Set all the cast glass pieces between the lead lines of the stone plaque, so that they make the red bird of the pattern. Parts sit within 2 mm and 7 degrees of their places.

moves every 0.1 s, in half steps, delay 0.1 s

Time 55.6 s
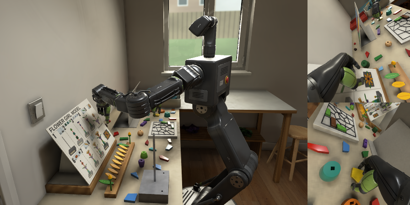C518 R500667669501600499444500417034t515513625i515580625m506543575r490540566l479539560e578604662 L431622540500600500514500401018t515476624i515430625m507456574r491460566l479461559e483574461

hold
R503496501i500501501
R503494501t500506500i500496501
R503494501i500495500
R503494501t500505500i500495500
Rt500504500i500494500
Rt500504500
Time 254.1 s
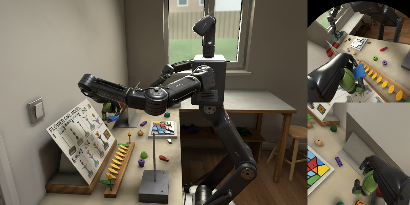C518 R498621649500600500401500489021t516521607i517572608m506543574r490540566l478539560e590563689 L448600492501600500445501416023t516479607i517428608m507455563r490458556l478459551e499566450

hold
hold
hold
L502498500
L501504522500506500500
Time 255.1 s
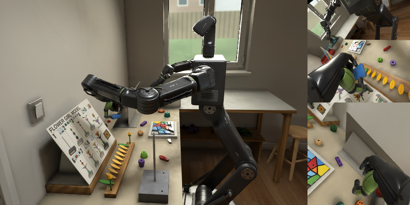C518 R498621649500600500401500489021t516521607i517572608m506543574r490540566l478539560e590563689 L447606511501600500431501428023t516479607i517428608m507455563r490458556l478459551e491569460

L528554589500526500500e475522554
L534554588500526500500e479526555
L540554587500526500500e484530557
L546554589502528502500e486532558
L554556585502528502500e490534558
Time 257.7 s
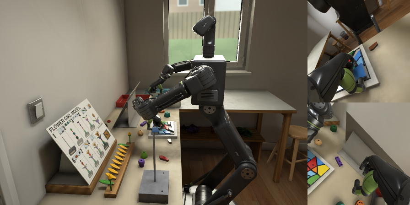C518 R498621649500600500401500489021t516521607i517572608m506543574r490540566l478539560e590563689 L499659581501600500400501498023t517480607i517428607m507455563r490458556l478459551e489598513

L501498496
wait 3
L499500496
L499504496500502500500
L499508496
L500508498
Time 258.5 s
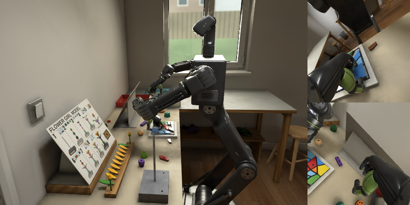C518 R498621649500600500401500489021t516521607i517572608m506543574r490540566l478539560e590563689 L498660580501600500400501498023t517480607i517428607m507455563r490458556l478459551e490598513

L502508498
L502506498t500495499i501505499
Lt500498500i500502500
Lt500501500i500499500
Lt498503500i499497500
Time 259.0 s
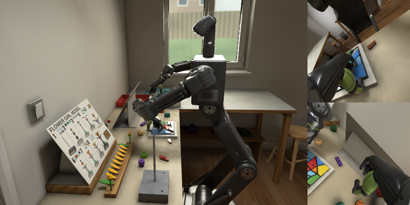C518 R498621649500600500401500489021t516521607i517572608m506543574r490540566l478539560e590563689 L498662581501600500400501499024t517480607i517428607m507455563r490458556l478459551e490599514

Lt499504500i499495500
hold
Lt501502500
hold
Li500498501
hold
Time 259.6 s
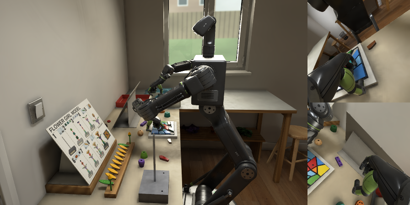C518 R498621649500600500401500489021t516521607i517572608m506543574r490540566l478539560e590563689 L498662580501600500400501499030t517485607i516424607m507455563r490458556l478459551e490599514

Li500498501
hold
Li499498501
Rt501502500i500499500 L502498498
R502494498500498500500t500503499i500497499m500500499l501500499 L502490498
R502488498500496500500t501503500i500498500m500501500l501500500 L502476498
R502482498500484500500t500502499i500498499m500500499 L499456490m500501503r500501502l500501501
R501478496502470502500t500499500i500500501m500500501 L497440478t500499500i500501500m500501507r500503503l501503503
R501482492502454502500t500501499i500498499m500499500 L490432455m500502507r500501506l501502505
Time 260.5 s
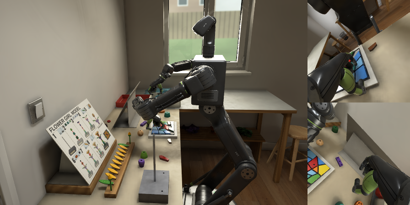C518 R498620649500600500401500484017t517525606i517569607m506544574r490540566l479539559e590563689 L498657580501600500400501499031t517485607i516422608m507455564r490458557l478459551e489598512

R502490482502442502500t500499500i500500501m500500501 L484430429m500500506r500501504e480466430
R502496457500438502500t500500501i500501500 L479432406m500500504r500500503e484462411
R505498431500438500500t500500501i500501500 L477432392m500500503r500500502l500500502e491462404
R507498404502446500500 L476430386r500500502e500462399
R509498388502458500500 L477430388r500500502l500500502e507460404
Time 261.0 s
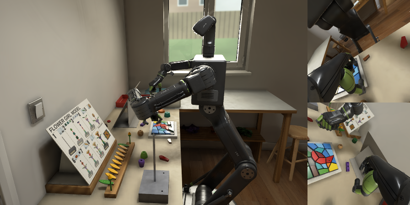C518 R499617641499600500422499438017t517524607i517570608m506543575r490540566l479539560e586567689 L493639560500600500400500499029t517484607i516423608m507457573r490460563l479461557e485589492

R510500384500476500500 L477432388r500500502e514458409
R512500381500490500500 L474430386m500500501r500500502l501500502e520452410
R510498382500496500500 L474430386e523438414
R510498382 L474432386e529434417
R508500384 L475436388e536436422
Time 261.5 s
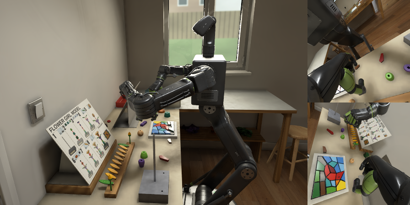C518 R501617610499600501437500423017t517525607i517570607m506544575r490540566l479539560e566582684 L486621530500600500400500499029t517484607i516423608m507457574r490460566l479461559e489576466

R508502384 L475444388e539440432
R508512384 L477462388e544448437
R508522384 L477480390e547470445
R508538384 L477492392e544476454
R508552384 L478498396498500502500e538480465
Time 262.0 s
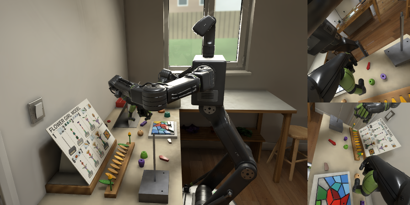C518 R502620579499600501437500423017t517525607i517570607m506544575r490540566l479539560e541597666 L479609500501600500400501499029t517484607i516423608m507457574r490460566l479461560e501562447

R509560386498500500500 L483502418498500502500e527488476
R511558387 L488506443e516490486
R509560388 L494520471
R509560388e484538397 L499534490
R509562386e490530396 L502542500
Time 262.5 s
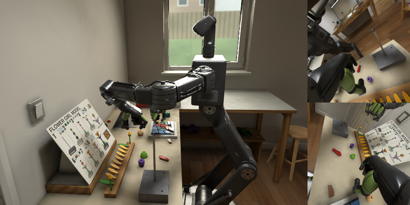C518 R505635547499600501436500423017t517525607i517570607m506544575r490540566l479539560e531612639 L475611481500600501400500499029t517484607i516423608m507457574r490460566l479461560e508559441

R507560388 L502542502
R509562390 L502532502
R508560400 L502518502
R508558422 L502506502
R505554449
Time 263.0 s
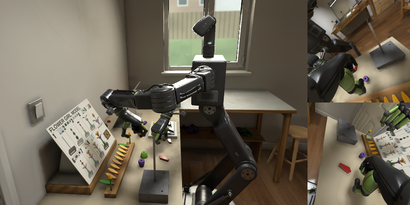C518 R507651517499600501437500423017t517525607i517570607m506544575r490540566l479539560e530619612 L474621480500600500400500499029t517484607i516423608m507457574r490460566l479461560e507561441

R503542475
R501526494
R500512502 L503498504
R501504504
hold
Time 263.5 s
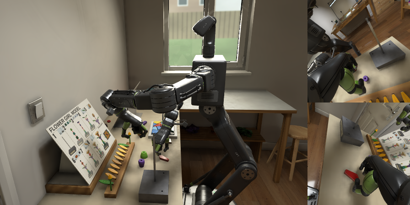C518 R507661509498600501437500423017t517525607i517570607m506544575r490540566l479539560e534621605 L474621480500600500400500499029t517484607i516423608m507457574r490460566l479461560e507561441

hold
hold
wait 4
L505496503
hold
L503496504
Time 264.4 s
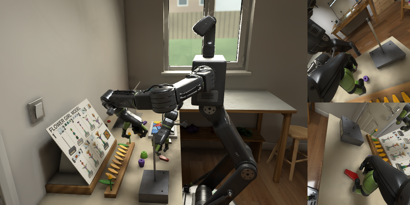C518 R507661509498600501437499423017t517525607i517570607m506544575r490540566l479539560e534621605 L475621481500600500400500499029t517484607i516423608m507457574r490460566l479461560e507561441

hold
hold
R506506499500500498500 L502498502
R512514496
R511522494500498498500e503500494
R510524497e501500496
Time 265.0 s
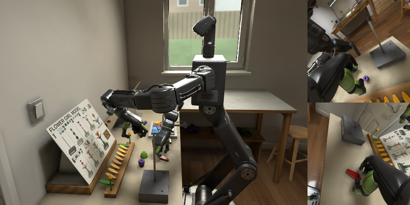C518 R508663508499600501437500423017t517525607i517570607m506544575r490540566l479539560e534621605 L475621481500600500400500499029t517484607i516423608m507457574r490460566l479461560e507561441

R506522499
R504518501
R502508502
hold
hold
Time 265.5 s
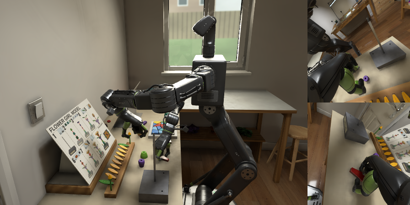C518 R509668508500600501437500422017t517525607i517570607m506544575r490540566l479539560e535622605 L475621481500600500400500499029t517484607i516423608m507457574r490460566l479461560e507561441

Rt501505500i501495500
hold
Ri500495500
Ri500495500
Rt500501500i500495500
Rt499498499i500499499
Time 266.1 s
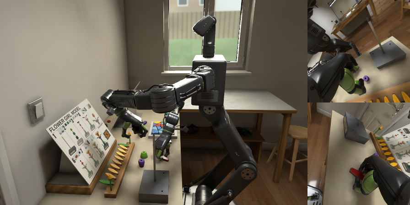C518 R509668508500600501437500422009t518529607i518563608m506544575r490540566l479539560e535622605 L475621481500600500400500499029t517484607i516423608m507457574r490460566l479461560e507561441

Rt500501498i501498498m500500498r500500499l500500499
R502500502t500504498i501496498m500500497r500500497l500500497
Rt501505498m500500497l501500497
Rt501506498i501494498m500500497r500500497
Rm500500497r500500497l501501497
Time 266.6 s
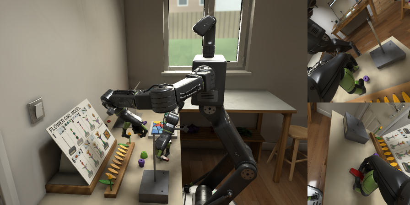C518 R509668508500600501437500422009t518529606i518563608m506544571r490540563l479539557e535622605 L475621481500600500400500499029t517484607i516423608m507457574r490460566l479461560e507561441

Rm500500497
Rt500505498m500500497r500500497l500500498
R500494502m500500497r500501497l500500498
R500484502
R503468504500496500500m500500497r500501498l500501498
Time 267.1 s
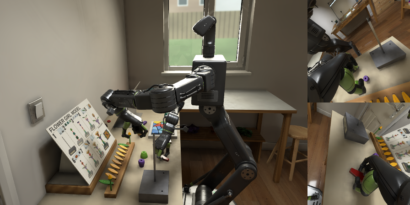C518 R509668508500600501437500422009t518530607i518563608m506544566r490541559l479540553e535622605 L475621481500600500400500499029t517484607i516423608m507457574r490460566l479461560e507561441

R505452507500490500500
R507450519500476500500
R509462535500458500500m500501498r500501499l500501499
R510480547500444500500
R512490555500438500500
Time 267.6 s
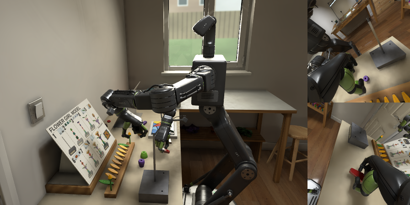C518 R510658513499600501457501410009t518530607i518563608m506544563r490542557l478541551e530618611 L475621481500600500400500499029t517484607i516423608m507457574r490460566l479461560e507561441

R512494559500436498500r500501499
R514496559500434498500
R514498559498434498500
R514498559500434498500
R512498559500434500500
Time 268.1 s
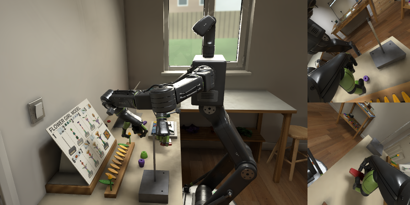C518 R513658529499600501516501401009t518530607i518563608m506545562r490543556l478541551e520606626 L475621481500600500400500499029t517484607i516423608m507457574r490460566l479461560e507561441

R512498559500432500500
R514500561500432498500
R514500561500432498500
R514500559500434500500
R514500559502434500500
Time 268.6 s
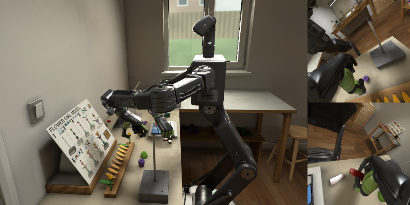C518 R516657544500600500571500429009t518530607i518563608m506545562r490543556l478541551e517599632 L475621481500600500400500499029t517484607i516423608m507457574r490460566l479461560e507561441

R514500561502434500500
R514498561502432498500
R514500561502432500500
R514500559500434500500e487480494
R516500558500434500500e487480496
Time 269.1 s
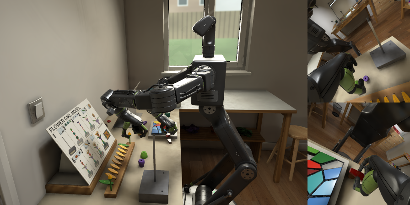C518 R519657560500600500599500483009t518530607i518563608m506545562r490543556l478541551e515595632 L475621481500600500400500499029t517484607i516423608m507457574r490460566l479461560e507561441

R516498560502434500500e488480498
R516500558502434500500e490482497
R514500557500434500500
R511502549500442500500
R509504537502454500500
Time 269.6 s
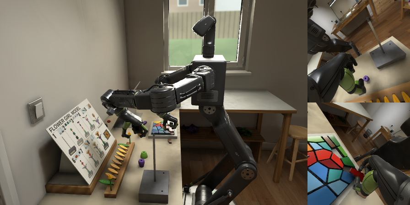C518 R523658575500600499590500543009t518530607i518563608m506545562r490543556l478541551e512590632 L475621481500600500400500499029t517484607i516423608m507457574r490460566l479461560e508561441

R507506523502470500500
R504504512
R503502504
R502500502
hold
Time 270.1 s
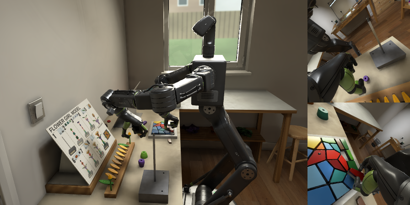C518 R523659579501600500581499558009t518530607i518563608m506545562r490543556l478541551e512589633 L475621481500600500400500499029t517484607i516423608m507457574r490460566l479461560e507561441

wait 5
R502502502500498500500
R502506502500496500500
R504510501
R504512501
R502510502
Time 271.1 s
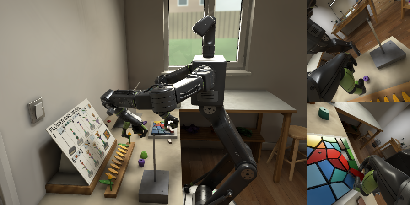C518 R523660579501600500581499559009t518530607i518563608m506545562r490543556l478541551e512590632 L475621481500600500400500499029t517484607i516423608m507457574r490460566l479461560e507561441

R502508502t500504498i500495498
Rt500501499i500498499
R502500500t500499500i500501500
Rt500496500i500503500
Rt500495500i500504500
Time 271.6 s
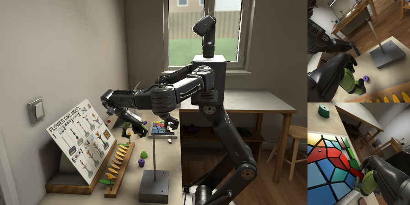C518 R524662579501600501580499559010t518529607i518563608m506545562r490543556l478541551e512591632 L475621481500600500400500499029t517484607i516423608m507457574r490460566l479461560e507561441

hold
Ri500503500
Ri500502501
hold
Rt499500501
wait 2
R502496500t499501499i499500500m500499512r500498510l501498509
R501490494500504502500
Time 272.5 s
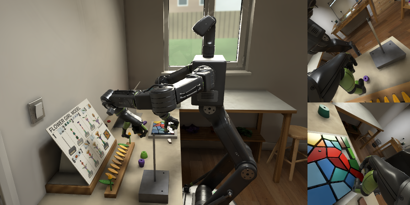C518 R524662579501600500581499559016t517525607i518568608m506545562r490543556l478541551e512591631 L475621481500600500400500499029t517484607i516423608m507457574r490460566l479461560e507561441

R498482472500516502500
R495480446500528500500
R491488420500540500500
R489496407500548500500e496514442
R491504418498542500500
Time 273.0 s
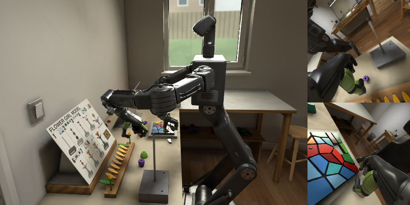C518 R522659568500600501591500543015t517526606i517568608m506544574r490541566l479539560e511592625 L475621481500600500400500499029t517484607i516423608m507457574r490460566l479461560e507561441

R492508441498532500500e507524465
R498510472498518500500e512528482
R501506492e511520492
Re506510497
R502500502
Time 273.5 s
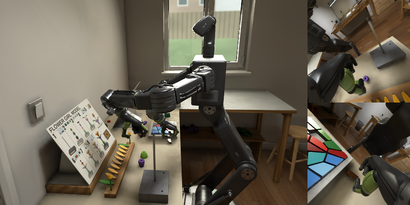C518 R520661554501600500598499519015t517526606i517568608m506544574r490541566l479539560e513598617 L475621481500600500400500499029t517484607i516423608m507457574r490460566l479461560e507561441

hold
hold
hold
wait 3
R501508508
R500516512
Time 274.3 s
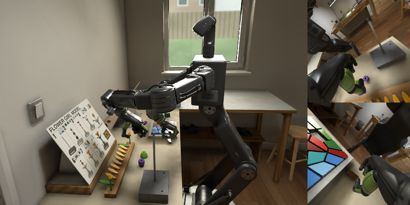C518 R520661554500600500598500519015t517526606i517568608m506544574r490541566l479539560e513598617 L475621481500600500400500499029t517484607i516423608m507457574r490460566l479461560e507561441

R502524512
R501526508500500502500
R501524506
R502518502e509516495
Re509514495
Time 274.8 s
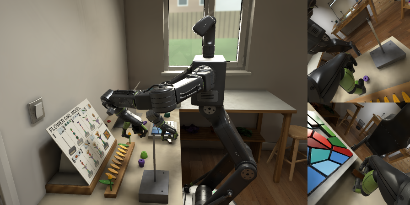C518 R520668556500600500598500519015t517526606i517568608m506544574r490541566l479539560e515600618 L475621481500600500400500499029t517484607i516423608m507457574r490460566l479461560e507561441

hold
R500498502
Rt501504501i501495500
hold
Rt501504500i501495500
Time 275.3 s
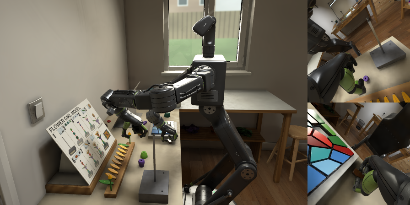C518 R520669556500600500598500519012t517528607i518565608m506544574r490541566l479539560e516602618 L475621481500600500400500499029t517484607i516423608m507457574r490460566l479461560e507561441

Ri500495500
Rt500502500i500495500
Rt500499499i500499499
Rt500502498i501498498m500500498r500500498l500500498
Rt500505497i501496497m500500497r500500497
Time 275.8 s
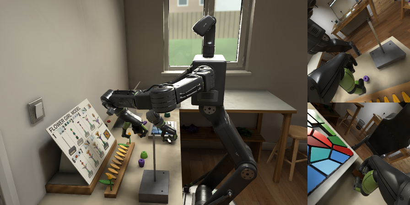C518 R520669556500600500598500519008t518529606i518561608m506544574r490541566l479539560e516602618 L475621481500600500400500499029t517484607i516423608m507457574r490460566l479461560e507561441

Rm500500497l501500497
Rt501505498i501493497m500500497r500500497
Rt500505498m500500497r500500497l501500498
Rm500500497r500500497l500500498
Rm500500497r500500497l500500498
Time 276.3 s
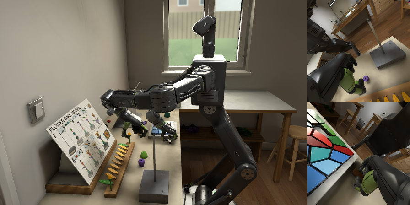C518 R520669556500600500598500519006t518532606i518561608m506544569r490541561l479539556e516602618 L475621481500600500400500499029t517484607i516423608m507457574r490460566l479461560e507561441

hold
R502488502m500500497r500501497l500501498
R503476504
R504460512m500500497l500501498
R504450528500502500500
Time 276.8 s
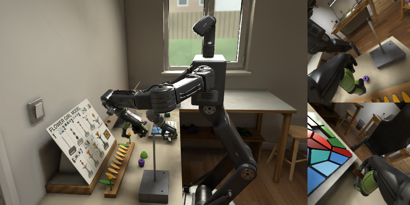C518 R520666556500600500598500519006t518532606i518561608m506544565r491541557l479540553e516601619 L475621481500600500400500499029t517484607i516423608m507457574r490460566l479461560e507561441

R504456558m500501498r499501499l500501499
R508474586500504498500
R509488608500504498500
R510494618500504500500e530478603
R510498618502504500500e536474598
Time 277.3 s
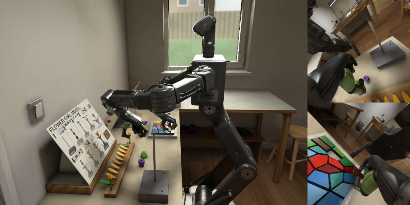C518 R521658577500600500599500517006t518532606i518561608m506545563r490542556l478541551e518597637 L475621481500600500400500499029t517484607i516423608m507457574r490460566l479461560e507561441

R509500608502504500500e540474587
R508502586500504500500
R506504562
R504506532
R502504512
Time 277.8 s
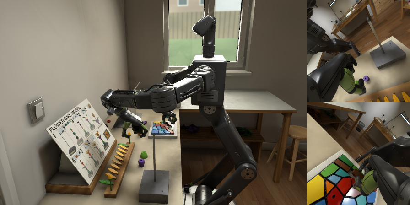C518 R523659600500600500599500513006t518532606i518561608m506545563r490542556l478541551e528591658 L475621481500600500400500499029t517484607i516423608m507457574r490460566l479461560e508561441

hold
hold
hold
hold
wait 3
R502502502
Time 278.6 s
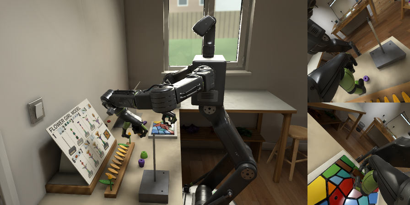C518 R522659601500600500599500514006t518532606i518561608m506545563r490542556l478541551e528591659 L475621481500600500400500499029t517484607i516423608m507457574r490460566l479461560e508561441

R502506502
R502510502
R502510500
R502510500
R502508502t500503499i501494498r500501500
